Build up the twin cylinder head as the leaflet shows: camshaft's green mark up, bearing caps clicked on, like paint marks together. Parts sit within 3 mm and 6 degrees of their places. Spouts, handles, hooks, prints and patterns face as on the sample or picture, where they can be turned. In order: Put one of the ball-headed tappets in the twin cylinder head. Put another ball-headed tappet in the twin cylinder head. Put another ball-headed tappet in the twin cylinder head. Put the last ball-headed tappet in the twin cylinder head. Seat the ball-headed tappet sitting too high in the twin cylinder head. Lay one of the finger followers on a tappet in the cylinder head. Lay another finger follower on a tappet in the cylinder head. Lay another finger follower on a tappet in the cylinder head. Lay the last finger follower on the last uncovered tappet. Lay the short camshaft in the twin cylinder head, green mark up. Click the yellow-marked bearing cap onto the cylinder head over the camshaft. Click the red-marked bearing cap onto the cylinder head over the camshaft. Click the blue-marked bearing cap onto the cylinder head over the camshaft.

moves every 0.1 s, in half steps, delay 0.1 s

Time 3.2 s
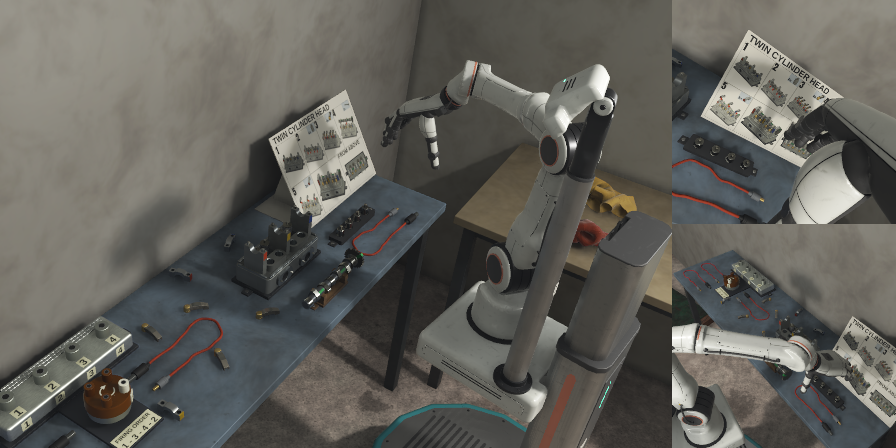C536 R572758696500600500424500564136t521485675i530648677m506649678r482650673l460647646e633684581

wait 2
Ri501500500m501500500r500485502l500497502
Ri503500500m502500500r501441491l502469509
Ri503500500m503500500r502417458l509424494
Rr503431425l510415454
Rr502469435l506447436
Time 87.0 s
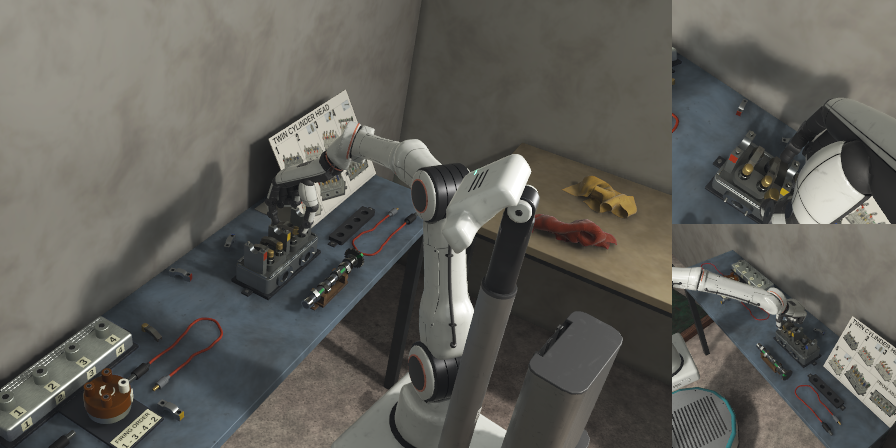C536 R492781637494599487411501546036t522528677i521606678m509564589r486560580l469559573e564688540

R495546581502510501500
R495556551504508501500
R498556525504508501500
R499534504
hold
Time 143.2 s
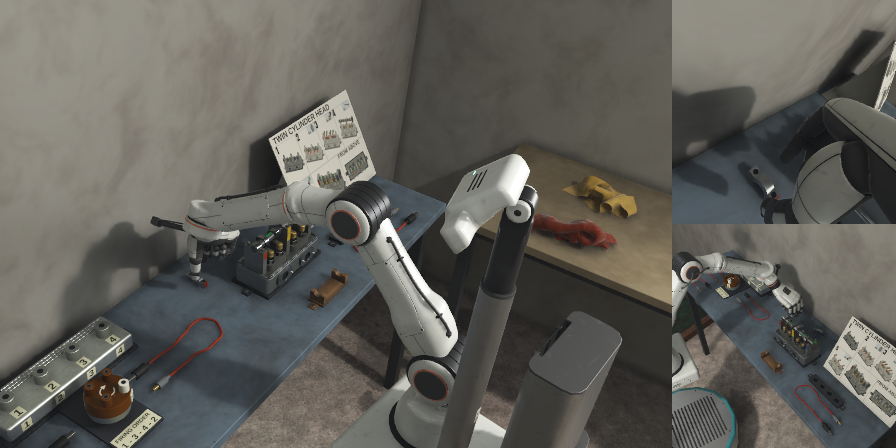C536 R437810623486599502509499600037t521527677i522607678m509563602r486557591l469557581e526703540

R506478502500442494500i500503500m500499503l500500502
R506480502500442494500l500500502
R508486503501446496500l500499502
R512496502501452496500
R510500501501454496500l501499501
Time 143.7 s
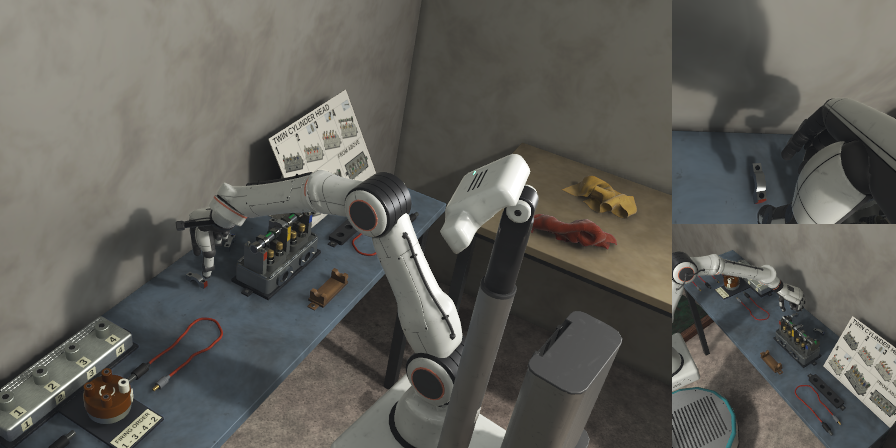C536 R439806623494600498457500591045t521521676i521612678m509562605r486557593l469556584e535698541

R506506500501458498500
R504510501501462498500
R502512501501462498500
R502512501503462499500
R503514499503462499500
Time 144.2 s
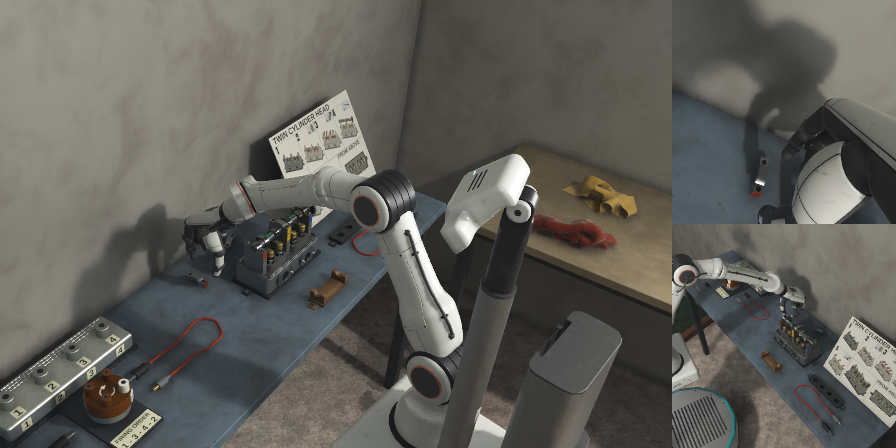C536 R440808624499600498426500568045t521521676i521612678m509562605r486557593l470555584e537698544

R501510498503470499500
R501504498500484500500
hold
hold
hold
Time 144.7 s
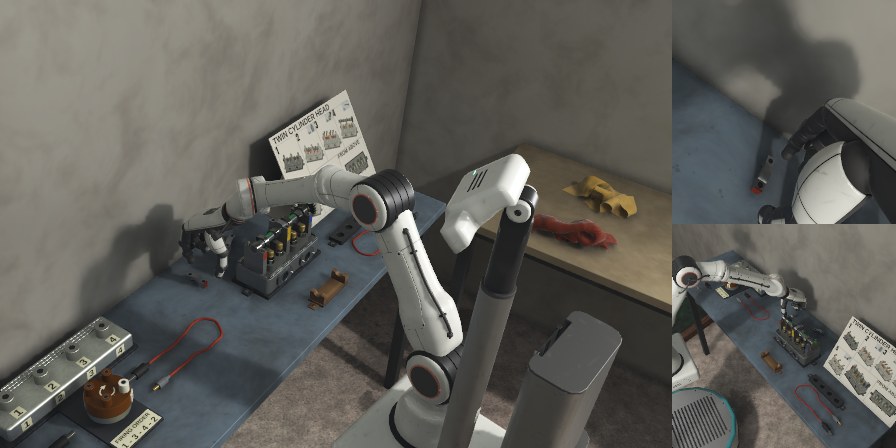C536 R440810624500600500415500553045t521521676i521612678m509562605r486557593l470555584e537700547

R487514502
R473528503499502502500
R476540502
R485540501t500504500i500497500
R494534498t500506500i500495500
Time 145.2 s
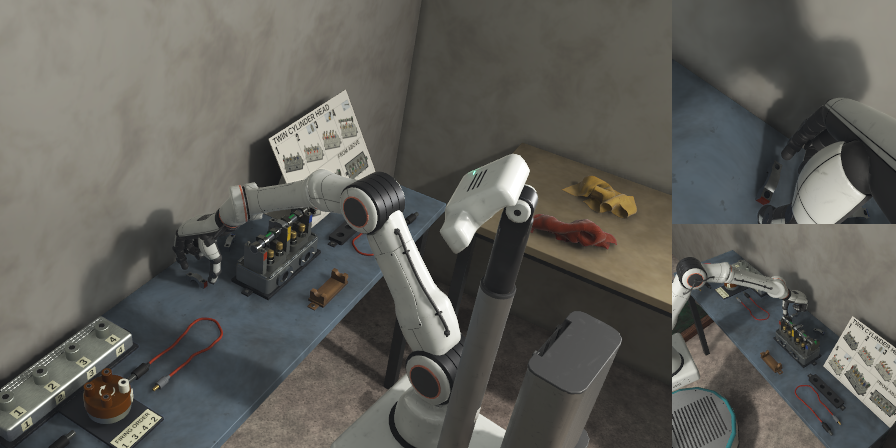C536 R435817624500600499416501554045t521521676i521612678m509562605r486557593l470555584e533703549

R498522499i500495500
R503510499t500505500i500494500
Rt500504500i500494500
Rt500499500
Rt501506499i501492499m500500499
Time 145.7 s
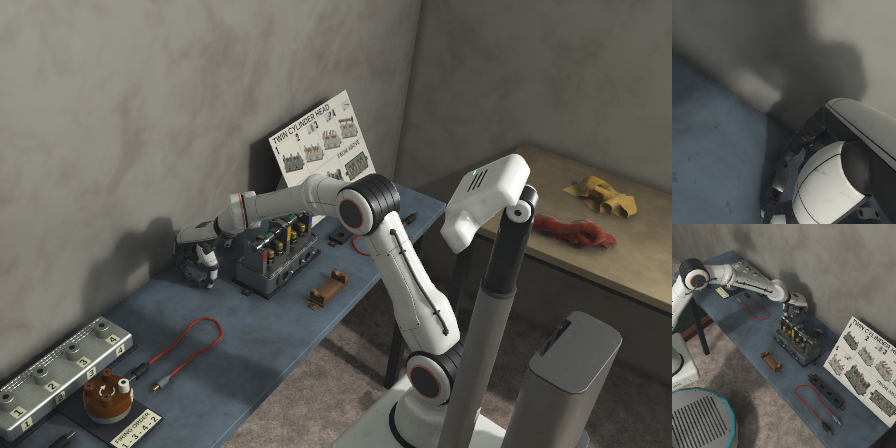C536 R434821624499600500416500554036t521527677i521606679m509561605r486557593l470555584e531705551

Rt502521496i503479496m500500496r500501496l500501497
Rt503535491i504467491m500499495r500500496l501500496
R503496499t503537490i504464489m500500495r500500496l501501496
R503478499t503538490i505462489m500500495r500500496l501501496
R505452498i505462489m500500495r500500496
R515424495i505463489m500500496r500501496l500501497
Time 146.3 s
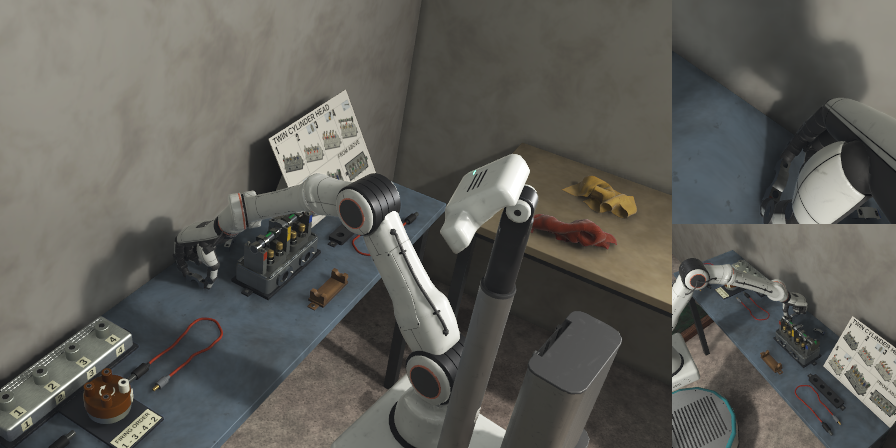C536 R435820624500600499416500554032t522529676i522604678m509561599r486557588l470557579e532705550

R527414488m500500496r500501496l500501497
R542414483500500500500m500500496r500501496l500501497
R556420479
R567430477m500501497r499501497l500501497
R576438478
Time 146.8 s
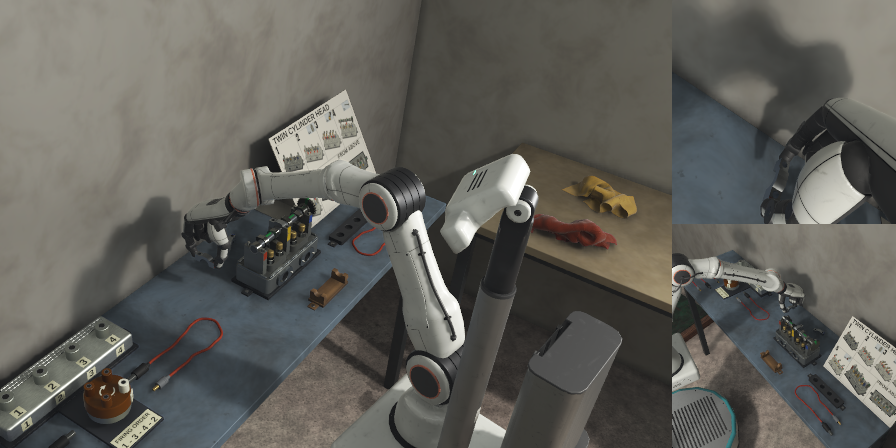C536 R443799621499600500416499554032t521529676i523604678m509561592r486558582l470558575e543695541

R583446482
R586450490m500502499r500502499
R583456506
R577462523
R556484534498498499500
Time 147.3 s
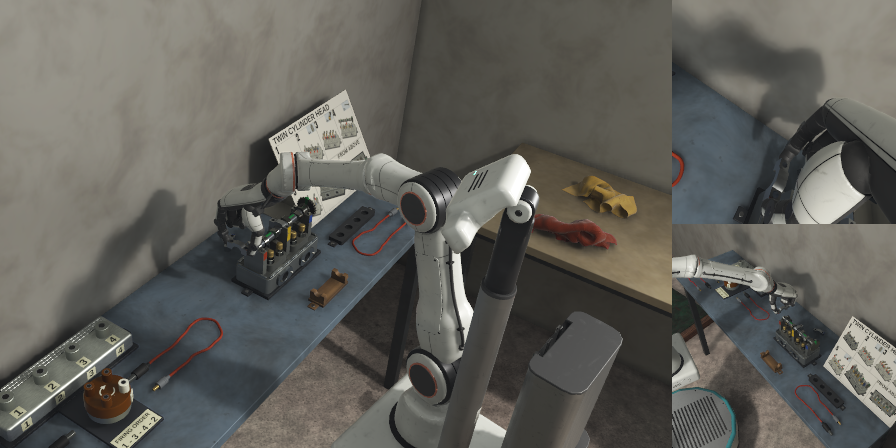C536 R464785618498600501416498554033t521529676i523604678m509564589r486560580l469559572e558686530

R528508535
R511512523
hold
hold
hold
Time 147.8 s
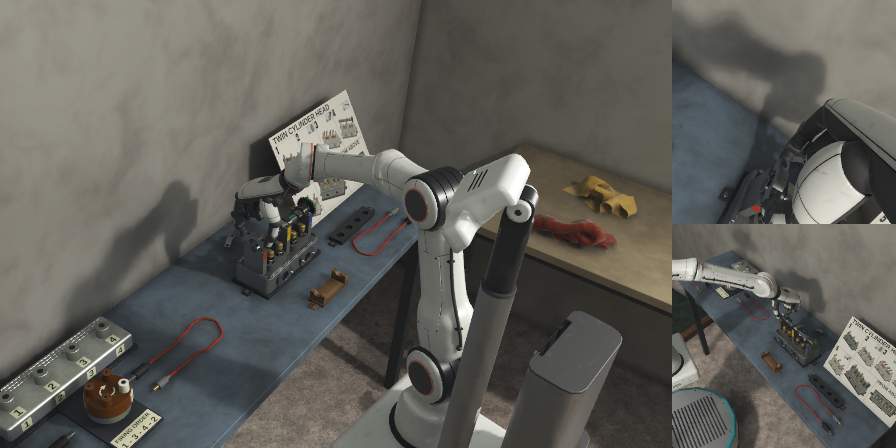C536 R472785624499600499416499554033t521529676i523604678m509564589r486560580l469559572e560687532

R503508497503502499500
R504518495503504499500
R503520497
R503516499
R503518499t505538490r499501499
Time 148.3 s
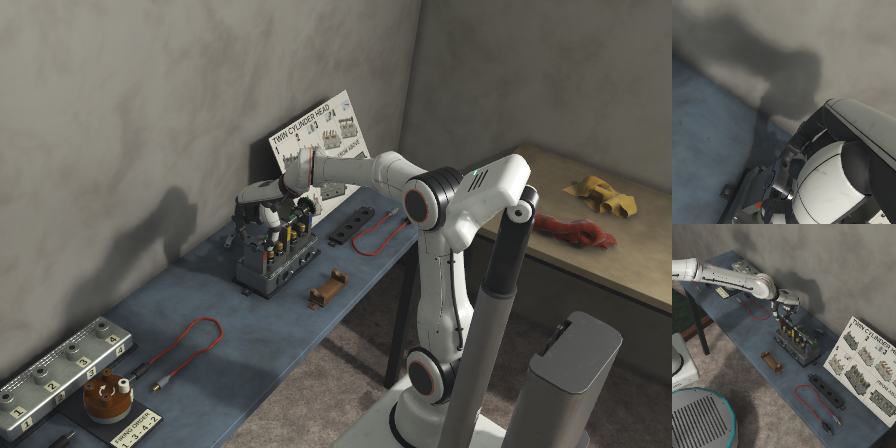C536 R472788624499600501417499555033t521529676i523604678m509564589r486560580l469559572e559687532

R503518497
R503518497
hold
hold
R501506496
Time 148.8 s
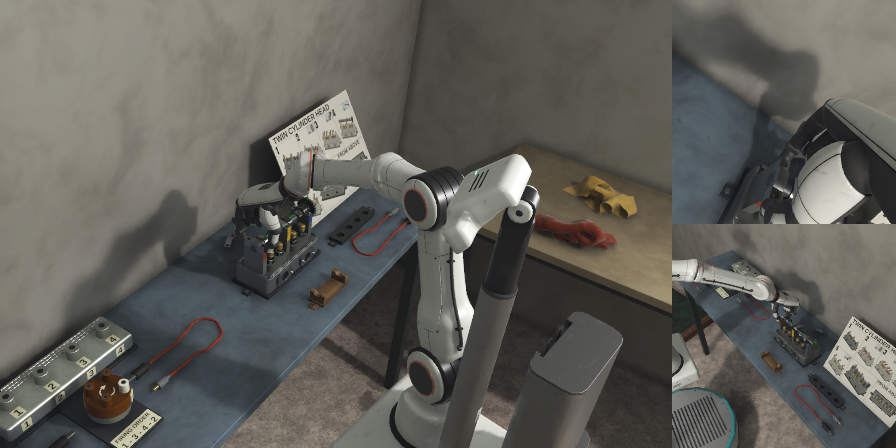C536 R472789624499600501417499555033t521529676i523604678m509564589r485561579l469559572e559687532

R501498496
R501496498
R501494498
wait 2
Rt502520496i501481496
R503496497t500501500i500500501
Rt500499500i500501500
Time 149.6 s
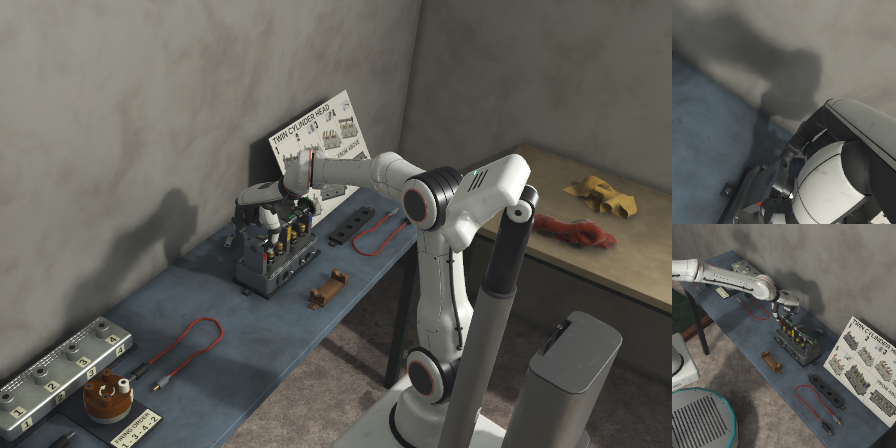C536 R472789624500600500417499555034t521529676i522604678m509564589r485561579l469559572e559687532

Rt500498500i500501500
R501498498t500498500i500501499
R500494500t501498500i501501500
R502470501t500495500i500505500m500499506r500498505l501498504
R499448508502498501500t500504500i499497500m500498516r501496514l501496512
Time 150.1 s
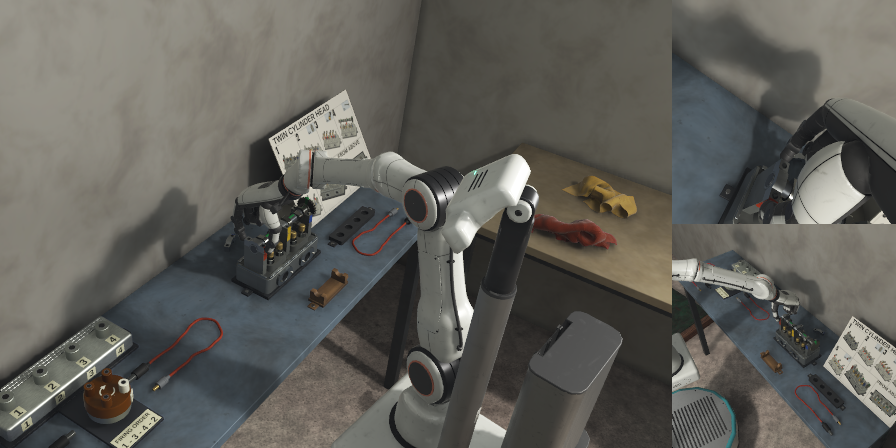C536 R472788624499600500417499555039t521525677i523608678m509564590r485561580l469559572e559687532

R489448538503492503500t500511500i499490500
R480470569502486505500t500513500i499487500
R473494590502484507500t500512500i500487500
R470508598504482508500t500505499i500492498
R470520598504482508500t502519495i503479494m500500497r499501497l501501498
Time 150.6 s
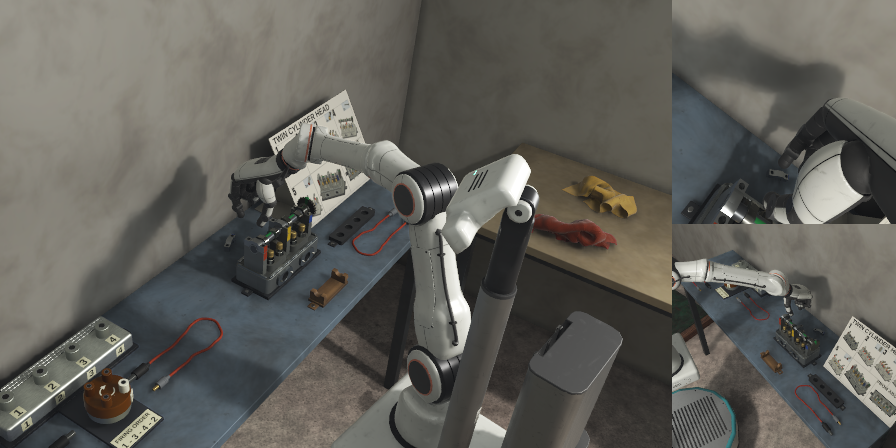C536 R467779640496600503411495546018t521539677i522595678m509562605r486557593l470555584e556690541

R471530594503482510500t500501500i500498500m500500501r500500501l500500501
R474546586505482510500t500499501i499503502r500500501l500500501
R477562577505484510500t500501500i499500500m499500500r500500501l501500500
R484580558503484510500t502520495i503481494m500500495r500500496l501501496
R490592541503484510500t500498501i500502501m500500501r500500501l500500501
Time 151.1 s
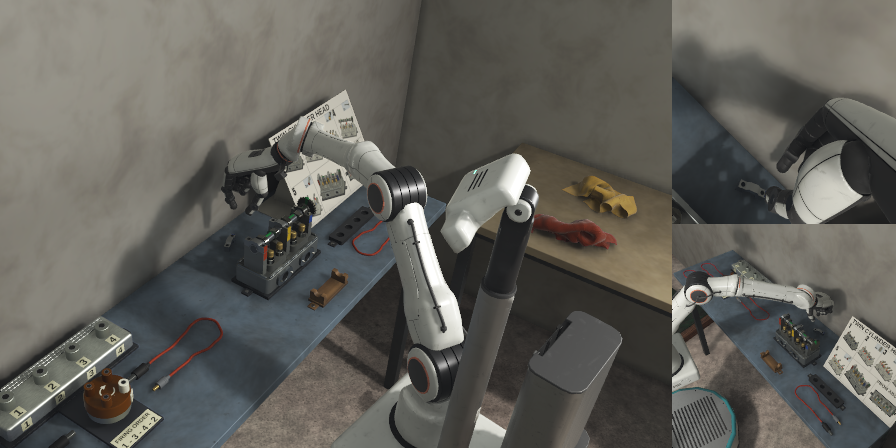C536 R459791663489599503405489530006t522546675i522586676m509562604r486557593l470555584e547707565

R496584522505486510500i498510503m500500502r500500502l500500502
R499568508503488510500
R502538501
hold
hold
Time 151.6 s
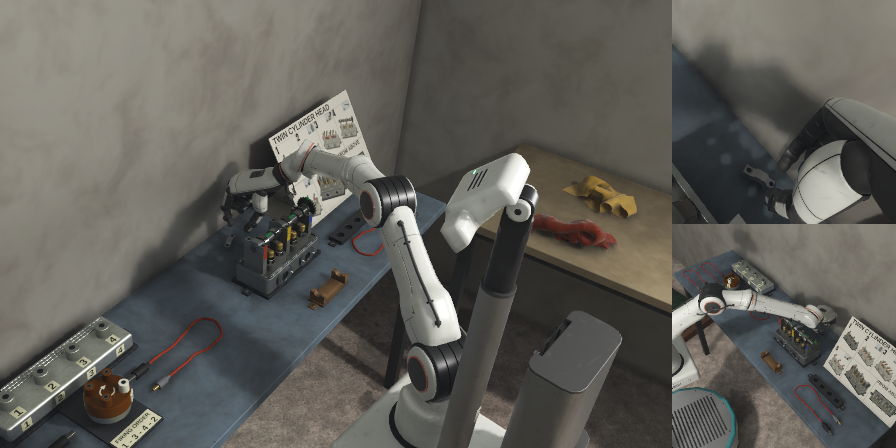C536 R458808668483599503403483520013t522542677i522590678m509562605r486557594l470556585e544720576

hold
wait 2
R499500497
Ri501501500m499500500
R499498497
hold
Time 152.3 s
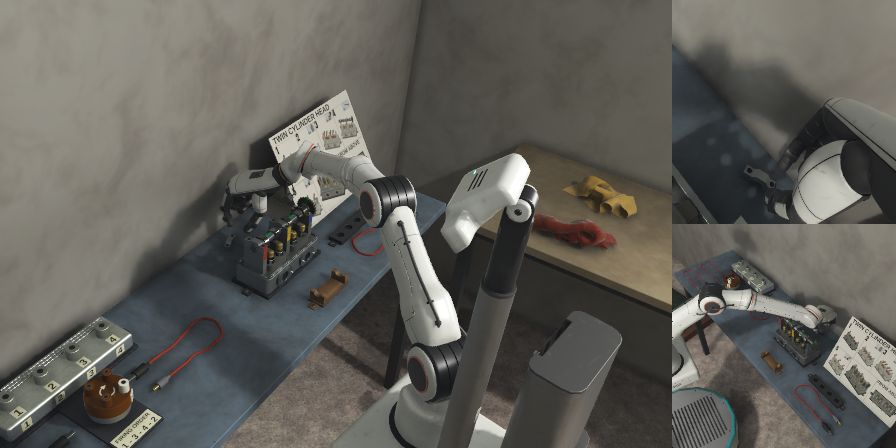C536 R457809667483598503404483520013t522542677i522591678m508562605r486557594l470556585e544719575

hold
hold
R487512493
R474528489
R474540489
R483540494502498501500t500503500i500498500
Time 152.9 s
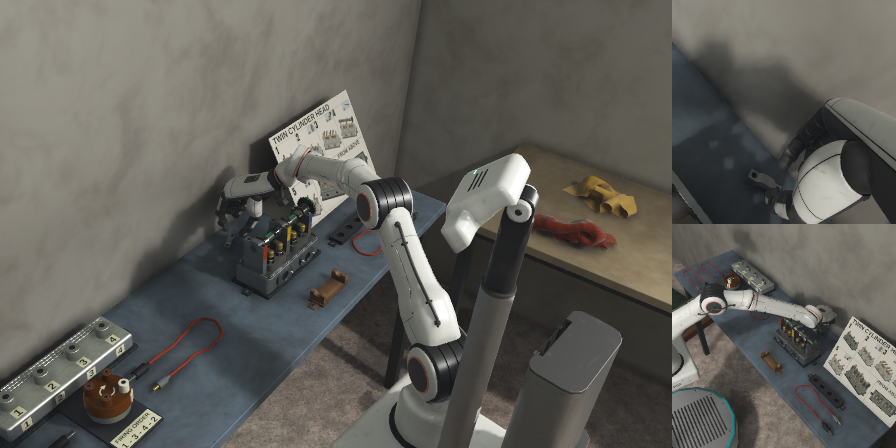C536 R454813666483599503404483520013t522542677i523591678m508562605r486557594l470556585e543721576

R493532495t499505500i500496500
R499522497m499500500
R501510498t500505500i501496500
R501504498t501504500i501496500
Rt500504500i500496500
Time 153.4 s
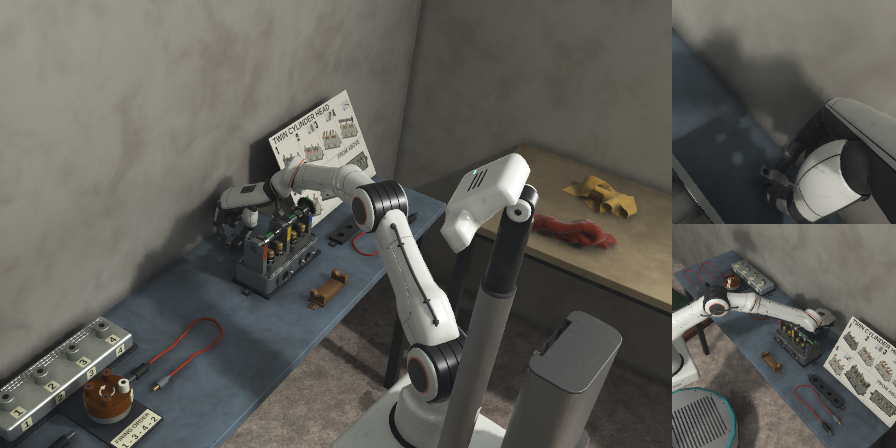C536 R452820666483598503403482519005t521548677i524586678m507562605r486557594l470556585e541724577

Rt500504500i500496500
Rt500501500i500499500
Rt501506498i501494498m500500498r500500498l500500498
R501494498500502500500t501511496i501489496m501500495r500500496l501500496
R501470498500510500500t501515495i501486495r500500496
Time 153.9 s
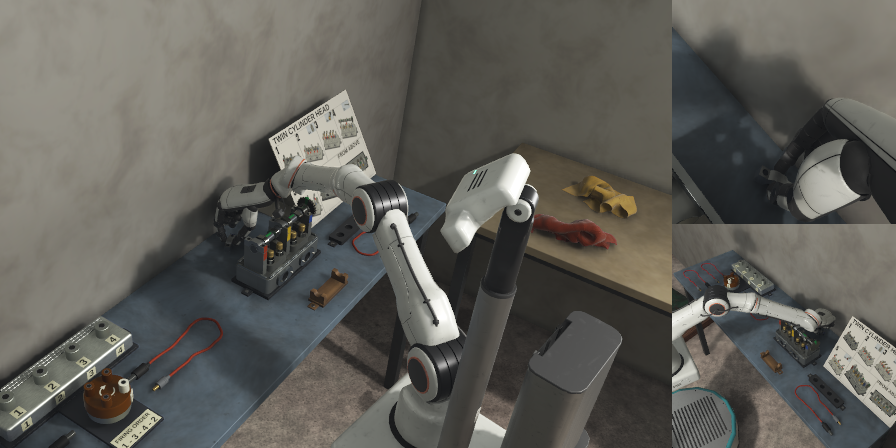C536 R452820666483598503403482519001t521550677i524583678m507562604r486557593l470556584e541724577

R501442496500520500500m501500495r500500496l501501496
R499414491501534498500t502515496m501500496r500500496l501501496
R498400489501544498500m501500496r500500496
R493406483503544499500m500500496r500501496l500501497
R494422481501538498500m500500496r499501496l500501497
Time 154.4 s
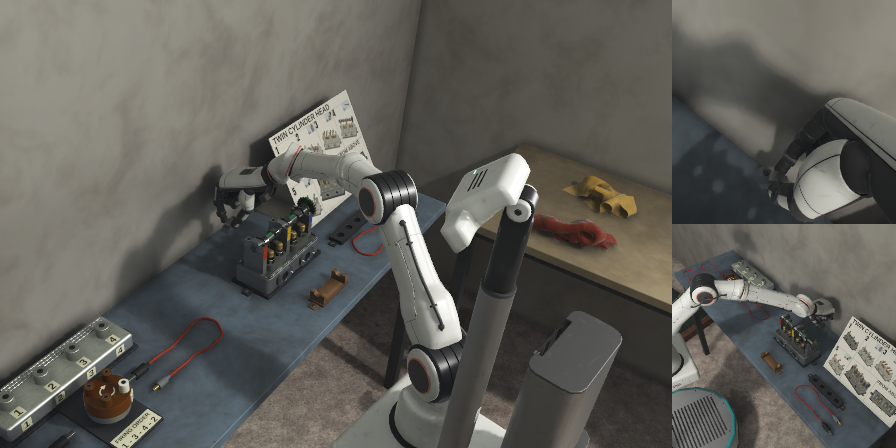C536 R451801665484598508413482545000t521551677i523583678m509562597r486557586l470557578e543711567

R491432478501534498500m500500496r499501496l500501497
R488442473501532498500m500500496r499501496l500501497
R487456466501528498500m500500496
R484462462501526498500m500501497r500502498l500501498
R484466461501526498500
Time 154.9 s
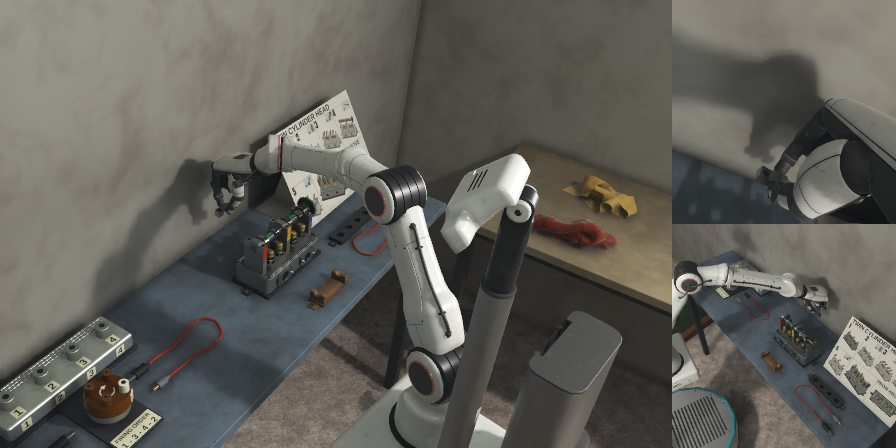C536 R449786658487598512430483570000t521551677i523583678m509563591r486559581l469559573e544700553

R483478458501524498500
R484494456501524498500r499502499
R482502454501524498500
R481502451501524498500
R480512448501528496500
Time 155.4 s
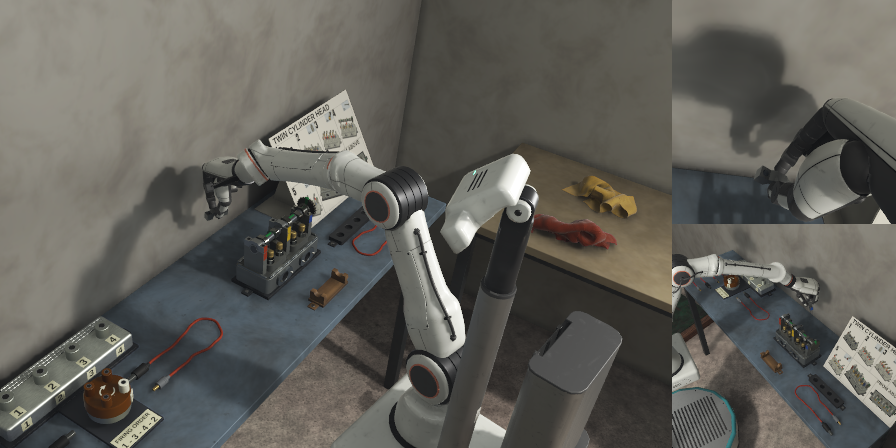C536 R444783646490598515448482584000t521551677i523583678m509564590r485561580l469559572e543696544

R477524445501532496500
R476534441499534497500
R475548438501540498500
R475568438501548498500
R477586445501550498500
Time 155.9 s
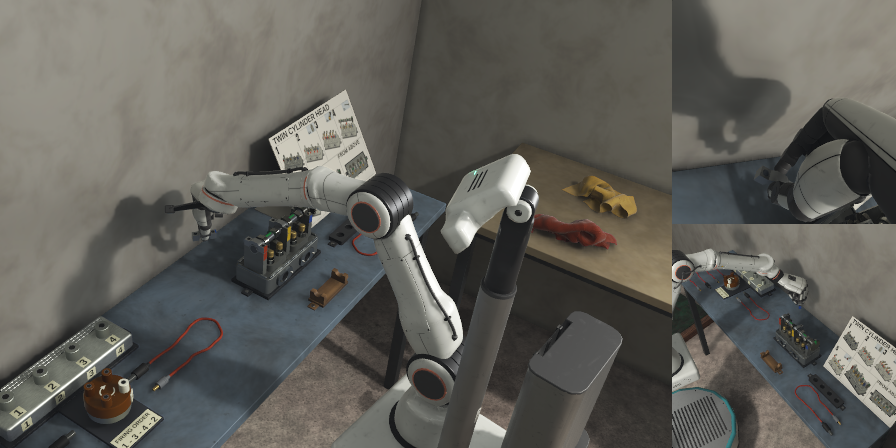C536 R438791631496598517479482596000t521551677i523583678m509564590r485561580l469559572e535697538

R482594460501550496500
R492590476499546496500
R496580486499540497500
R500550494498524499500
R503518497500508500500
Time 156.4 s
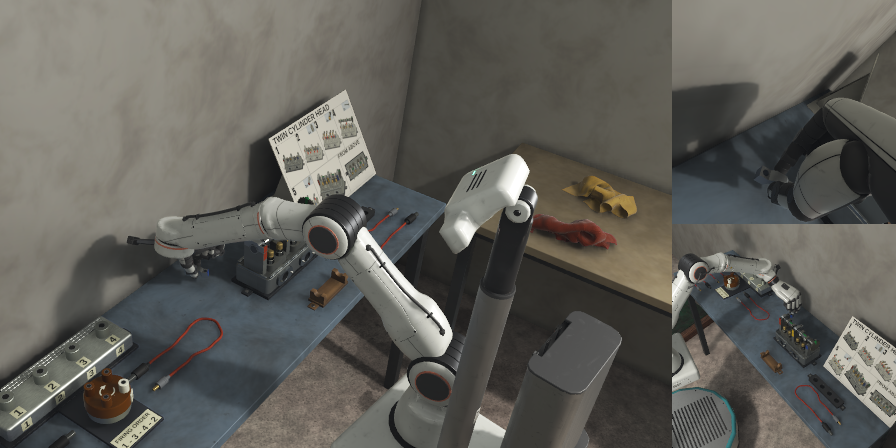C536 R434814623504598517520482596000t521551677i523583678m509564590r485561580l469559572e516711539

hold
hold
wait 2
R504498501
R503498503
hold
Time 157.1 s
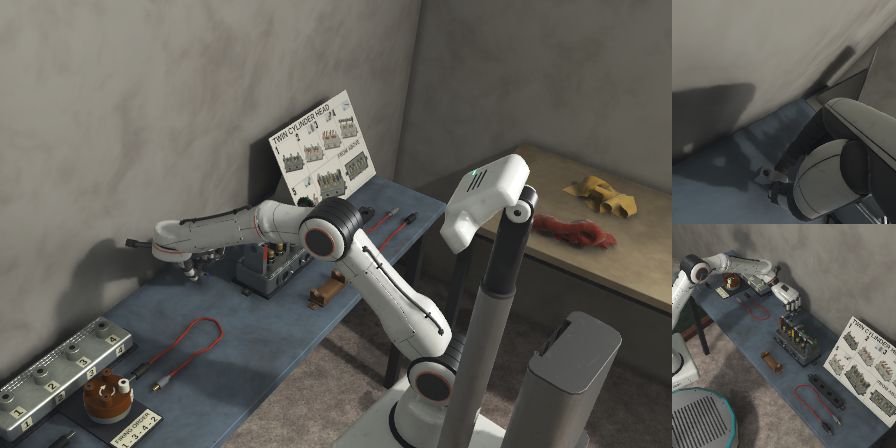C536 R434815623504598517521482596000t521551677i523583678m509564590r485561580l469559572e514713540

hold
R501510503494508500500
R501522504487514502500
R502524505
R503514503497504501500
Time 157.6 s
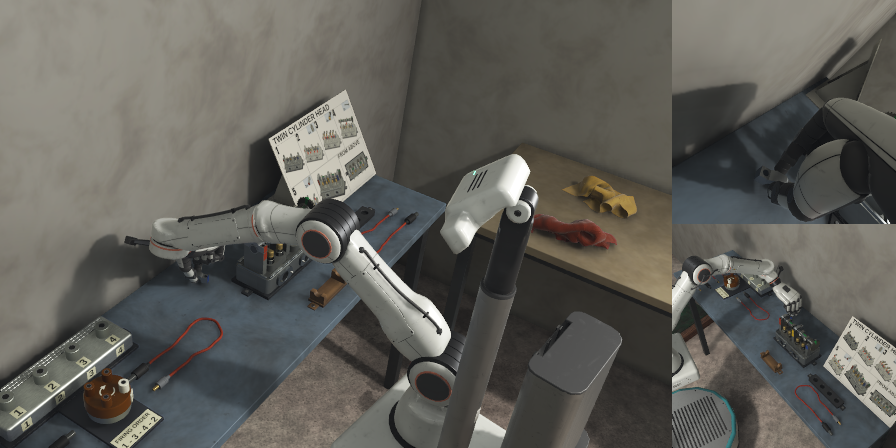C536 R434818624504599513526487596000t521551677i523583678m509564590r485561580l469559572e512716542

hold
R503500499
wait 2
R503502499t502507498i501493498
Rt500499500i500499500
Ri500501500
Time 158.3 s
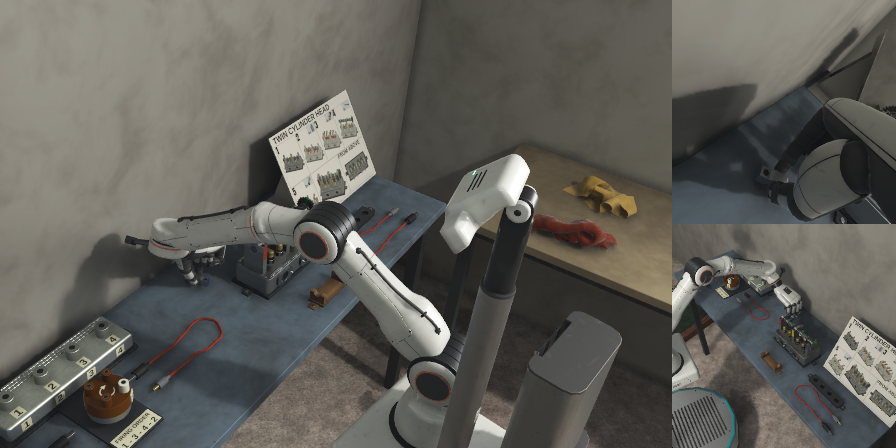C536 R434820624504599511528488595001t521551677i523583678m509564590r485561580l469559572e512718542

Rt500498500i500501500
Rt500498500i500502500
R503498499500498500500t500497500i499503500
R502476501500494500500t501492500i499507500m500498504r500497504l501498504
R504452501497484501500t501497500i499503500m500496506r501496505l500498504
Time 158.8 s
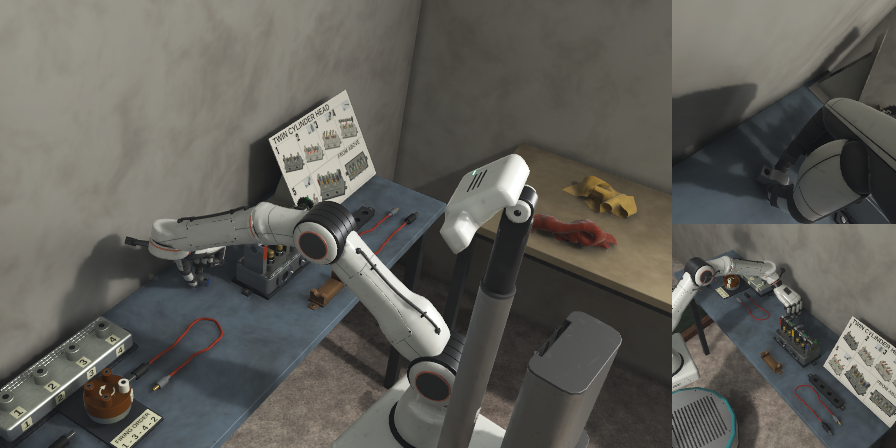C536 R434820624504599511527488595005t520548677i523586678m509564590r485561580l469559572e512717542

R504454501497466501500t501493500i499507500m500499510r500498509l501497508
R506470502496450501500t500490500i499510500m500500507r500500506l500499505
R504482499496442501500t500485500i499515500m500500505r500500504l501500505
R506480502495440502500t500483500i499517500m500500503r500500503l501500502
R506478502495440502500t500486500m500500503r500500503l501500502
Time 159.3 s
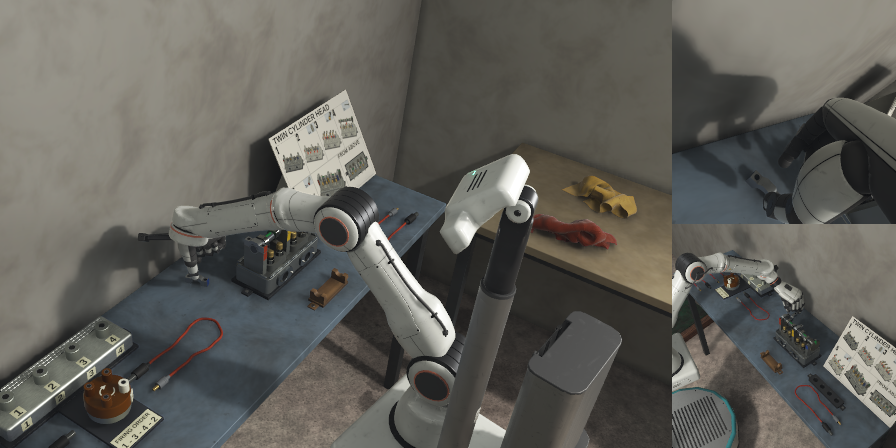C536 R434812624501600510493491599025t521534677i522600678m509561600r486558589l469556581e523706540

R508480503495442502500t500492500i500506500m499501504r500500503l500500502
R508484501495450502500r500500503l500500502
R508486503496458501500r500499502
R508488503496462501500l501499501
R509494503497466501500
